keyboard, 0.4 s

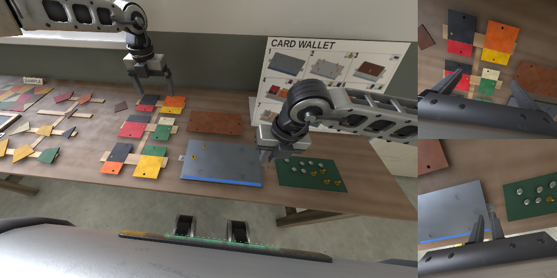R 173 370 199, 0 100 0, 99 0 -11, 15. L -193 310 439, 0 100 0, 99 0 -11, 106. Base. Head 5 54. Camera 434, 0 81 59, 100 0 0

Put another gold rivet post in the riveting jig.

R> d94 s13
